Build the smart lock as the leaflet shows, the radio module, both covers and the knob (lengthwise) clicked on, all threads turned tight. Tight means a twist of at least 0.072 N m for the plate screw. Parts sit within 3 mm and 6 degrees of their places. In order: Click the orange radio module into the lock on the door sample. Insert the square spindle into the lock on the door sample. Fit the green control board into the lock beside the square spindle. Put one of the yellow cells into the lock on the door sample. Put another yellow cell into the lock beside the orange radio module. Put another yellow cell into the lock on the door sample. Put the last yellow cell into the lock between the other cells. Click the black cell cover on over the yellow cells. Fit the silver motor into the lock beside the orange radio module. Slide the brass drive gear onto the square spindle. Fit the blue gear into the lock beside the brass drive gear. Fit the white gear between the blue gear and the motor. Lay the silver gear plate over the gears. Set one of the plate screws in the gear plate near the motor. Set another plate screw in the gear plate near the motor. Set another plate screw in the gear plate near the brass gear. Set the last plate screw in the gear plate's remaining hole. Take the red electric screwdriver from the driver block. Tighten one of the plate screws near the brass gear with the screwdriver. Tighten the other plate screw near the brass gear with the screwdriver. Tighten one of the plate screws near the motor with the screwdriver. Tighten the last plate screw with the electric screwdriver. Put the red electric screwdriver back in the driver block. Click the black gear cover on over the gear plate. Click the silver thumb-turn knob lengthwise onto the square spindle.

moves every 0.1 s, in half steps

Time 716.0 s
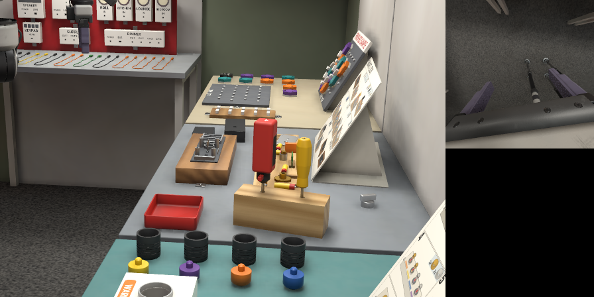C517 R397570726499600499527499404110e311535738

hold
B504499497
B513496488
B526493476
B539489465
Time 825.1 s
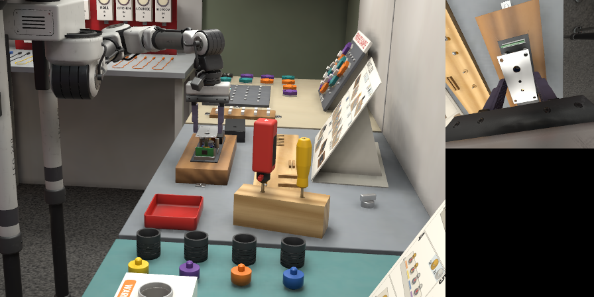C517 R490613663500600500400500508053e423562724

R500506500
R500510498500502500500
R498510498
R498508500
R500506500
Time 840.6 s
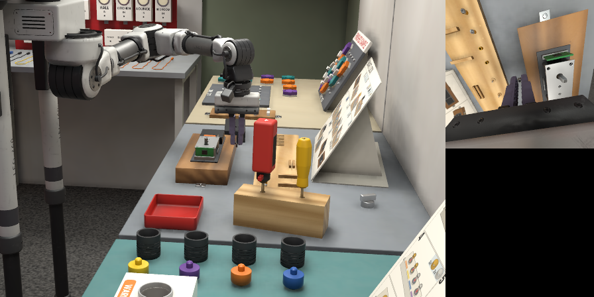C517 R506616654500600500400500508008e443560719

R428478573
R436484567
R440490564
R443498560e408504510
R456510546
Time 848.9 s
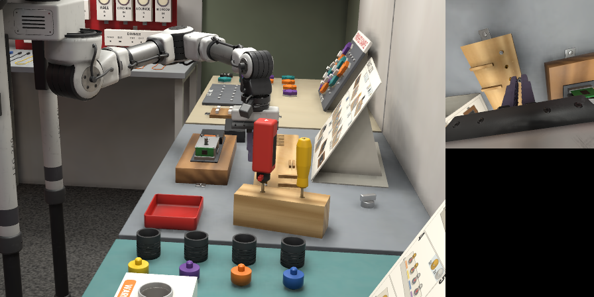C517 R517619630500600500400500508008e467560705

R418470555
R415474556e413488550
R420480553e411490545
R425484550e413494538
R427490549
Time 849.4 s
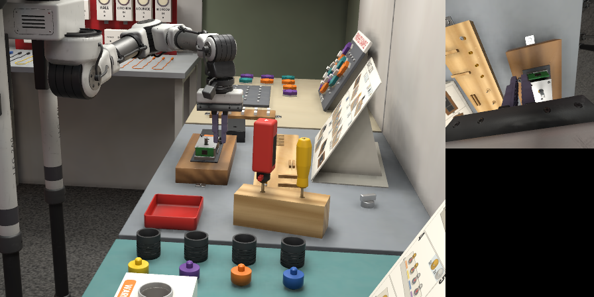C517 R496613644501600500400501508008e444557718

R429498547
R446510536
R467518524
R485516511
hold
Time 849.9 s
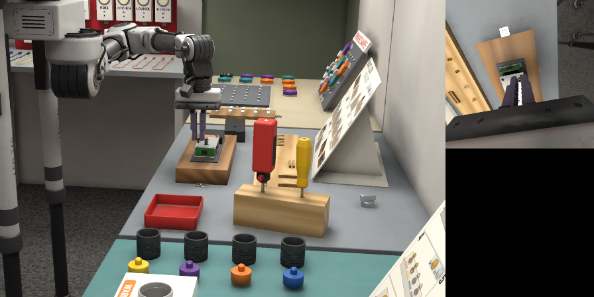C517 R484615652500600500400500508008e428561723

hold
hold
R498506502502500502500
R497510504
R497510504
R500508502
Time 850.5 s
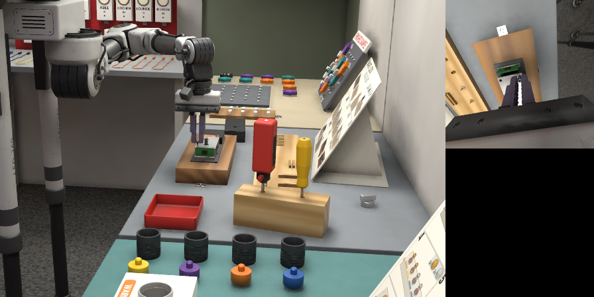C517 R483616653499600501400499508008e428562723

R500506500
hold
hold
hold
R500504500
R500508500
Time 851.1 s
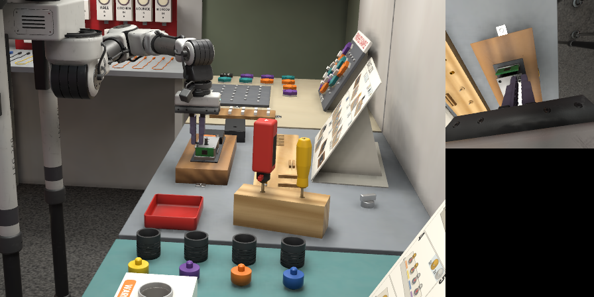C517 R483618653499600501400499508008e428562723

hold
hold
R500502500500500500507
hold
hold
hold
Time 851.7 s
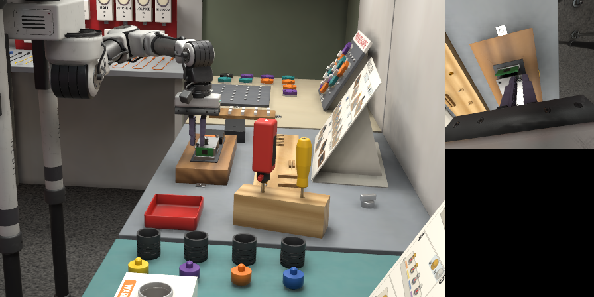C517 R483618652499600501400499508015e428563723

hold
hold
R502496500
R504484499e502486498
R510472492e513476495
R528474473
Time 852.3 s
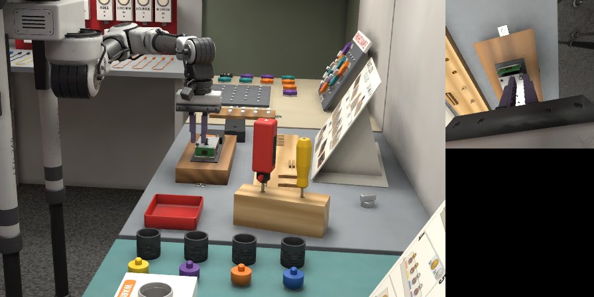C517 R484615652499600501400499508015e429560723

R549484457500500500503
R560498447
R562506445500500500504
R564512444e585496464
R567514442498500498505e582494455
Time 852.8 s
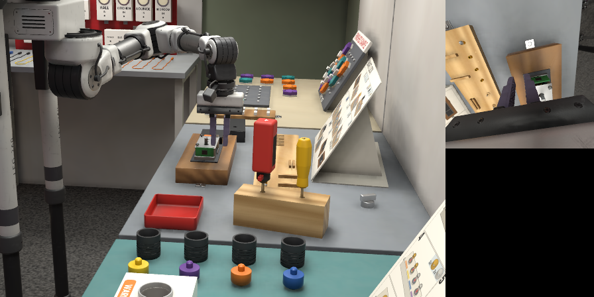C517 R497614640499600501400499508019e452558715

R569516438
R572518437
R569520440
R564520444500500498503
R560524447e557508448
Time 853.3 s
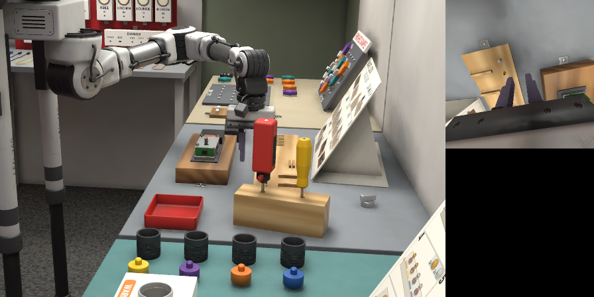C517 R517620623499600500400499508023e472560701

R555530452e551510449
R539532467
R522530480
R510520492
hold
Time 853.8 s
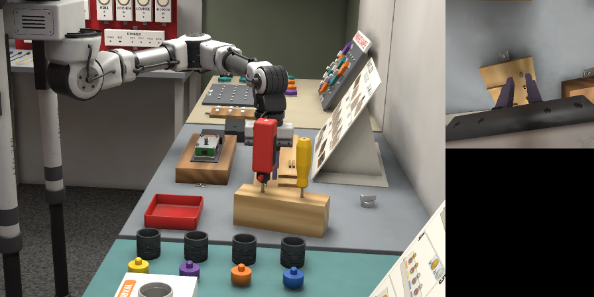C517 R526627615500600500400500508023e481564692

hold
hold
R498508502
R494516501
R494520501
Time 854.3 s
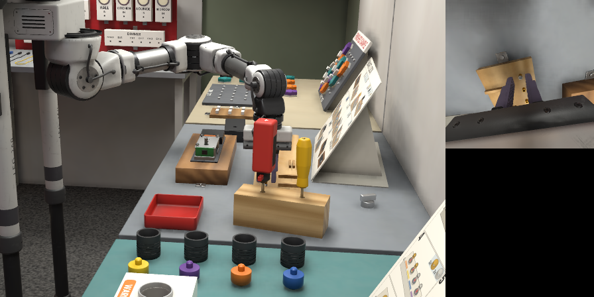C517 R525629615500600500400500508023e481565693

R496518499
R498512500
R500504500
hold
R500500500500500500497
R500500500
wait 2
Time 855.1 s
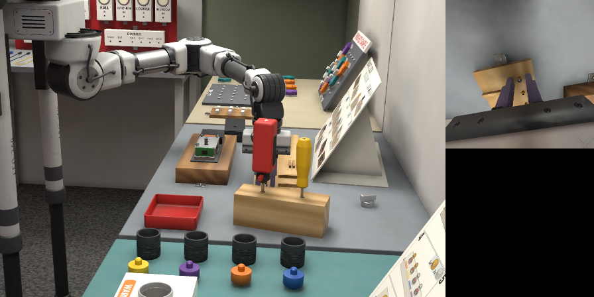C517 R525631615500600500400500508023e481566693

hold
R500500500500500500497
hold
R500500500500500500497
hold
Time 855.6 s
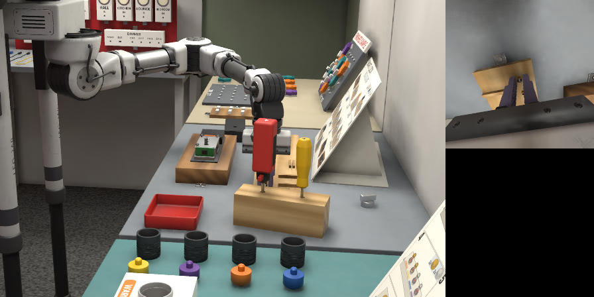C517 R525631615500600500400500508014e481566693

R500500500500500500497
hold
R500500500500500500497
hold
hold
hold
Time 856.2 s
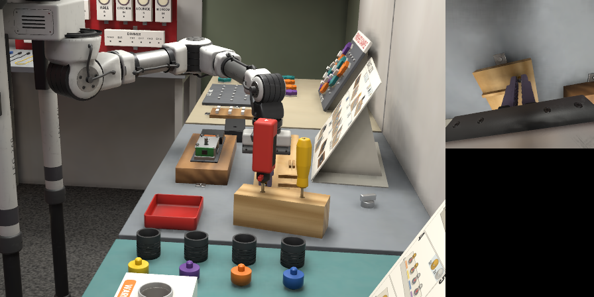C517 R525631615500600500400500508008e481566693

R500500500500500500497
hold
hold
R500482502
R497464505e493478507
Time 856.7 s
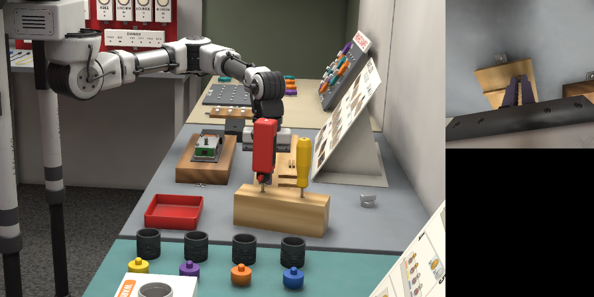C517 R525629615500600500400500508008e480566693

R481450523e477470522
R463444542e457468542
R449450559e443472552
R442462568e431480558
R439472571e423488560
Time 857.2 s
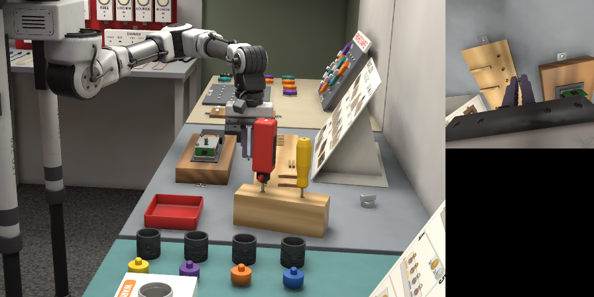C517 R513617628500600500400500508008e468558704

R437476571e420492555
R439480569e416492551
R444484566
R447492563
R449498559
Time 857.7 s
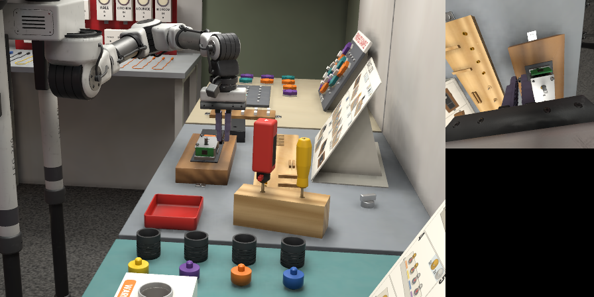C517 R498613646501600500400501508008e446557717

R460510547
R474516529
R487514514
hold
hold
hold
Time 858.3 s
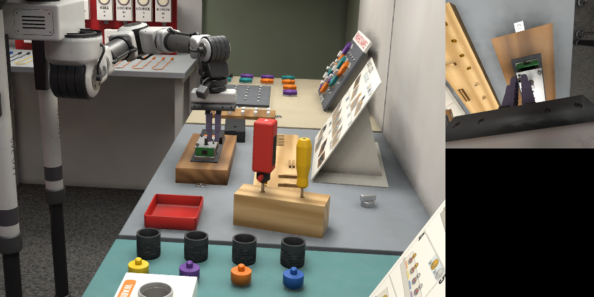C517 R493615652500600500400500508008e436560721

R502506500
R502510498500500502500
R500510498
R500508500
hold
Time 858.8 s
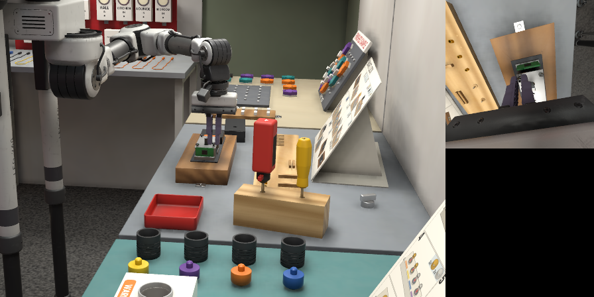C517 R494617651499600500400499508008e437561721

R500502500
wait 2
R500504500
R500508500
Re500492498
hold
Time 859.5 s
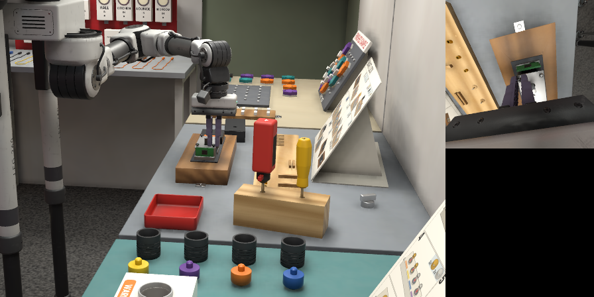C517 R494618651499600500400499508008e437561721

hold
hold
R500502500500500500507
hold
hold
hold
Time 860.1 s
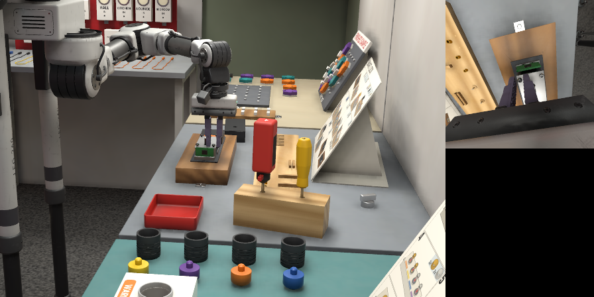C517 R494618651499600500400499508015e437561721

R500490498
R503474496500498500500
R507458483500492500504
R514448462500482500500
R520444443500474500503
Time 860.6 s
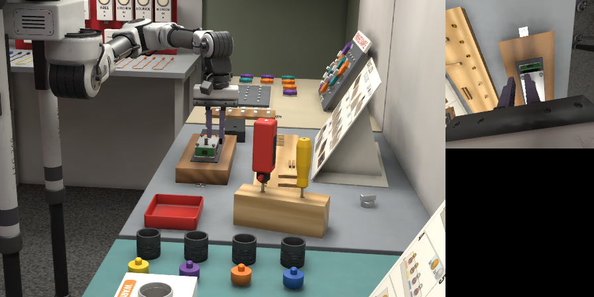C517 R495610648499600500400499501019e441556719

R524448431500468500500e565448462
R527454428500464500505e566446454
R527456424500464500500e565448450
R529452414498460500506e569448438
R534446401498454500500e580458428
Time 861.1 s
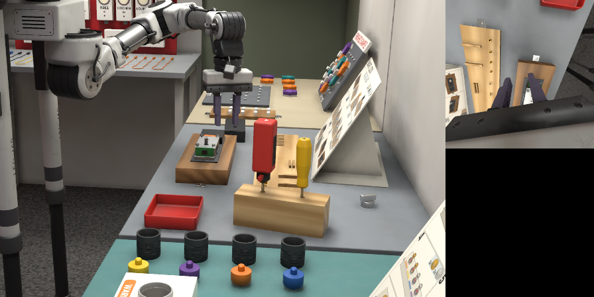C517 R502597628499600500405499469033e459542706

R538444393498450500506e586472419
R538442391500448498500e585482411
R538442391500448498506e578484406
R538440391498448500500e571486400
R538444393498448500505e561486398
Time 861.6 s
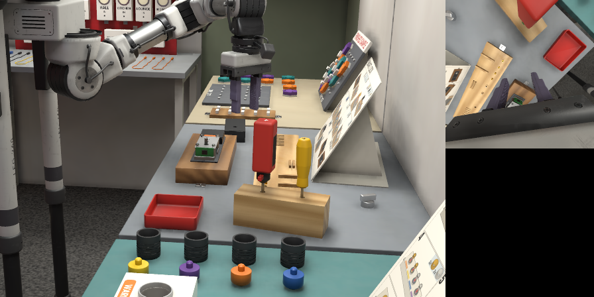C517 R512582599499600500430500429045e480537682

R537448395498448500500
R537462399498452498505
R533478405500454498500e536496403
R527504426500464498500e533516425
R517526456498478500500
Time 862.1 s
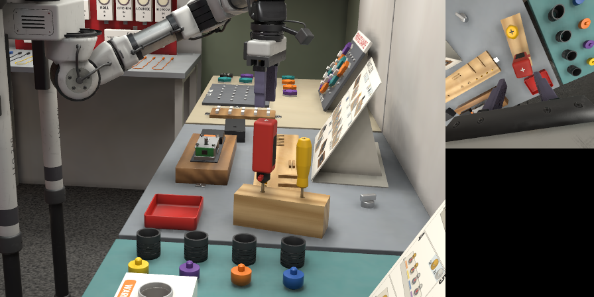C517 R521574574499600501465501406055e491534656

R507528485
R502514498
R500504500500500498500
hold
hold
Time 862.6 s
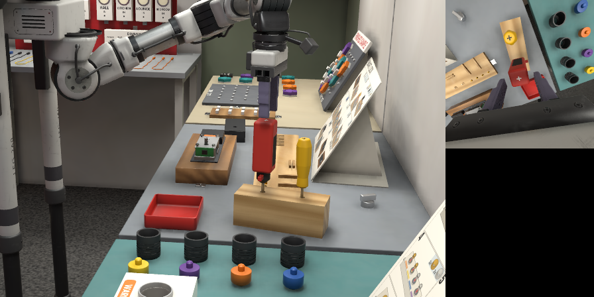C517 R522578572500600500469500405055e492536655

R497512505
R492526509502500502500
R495544507
R498556502
R500566500e506526509
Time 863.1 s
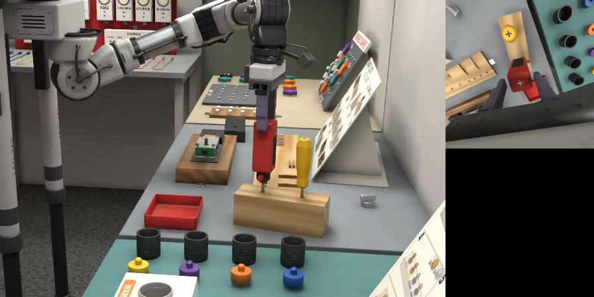C517 R521586573499600501469501405055e493540657

R500570500e506524509
R500562500
R500548500
R500526500
R500508500
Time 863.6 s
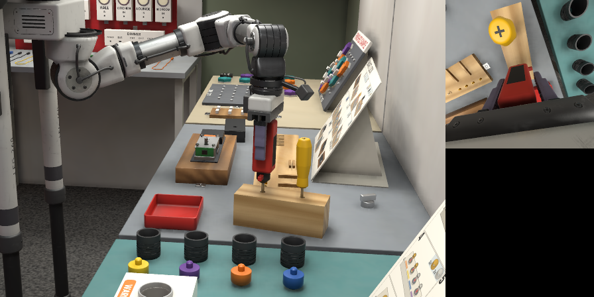C517 R521600573499600501469501405055e495546659

hold
R500500500500500500460
R500500500500500500460
R500500500500500500460
hold
R500500500500500500460
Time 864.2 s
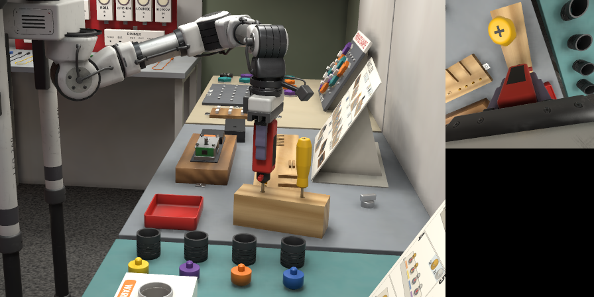C517 R521600573499600501469501405042e495546659

R500500500500500500490
R500500500500500500490
R500500500500500500490
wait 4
R500482500
R500460500
R500432500e489466496
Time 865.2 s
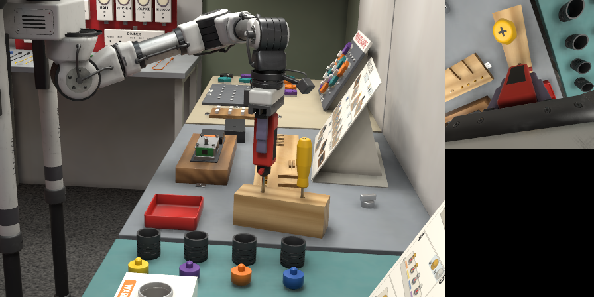C517 R521595573499600501469501405042e495545658

R498412500e485456493
R498394502e484452491
R496388509e481452494
R487388532e475454511
R478396559e466456538
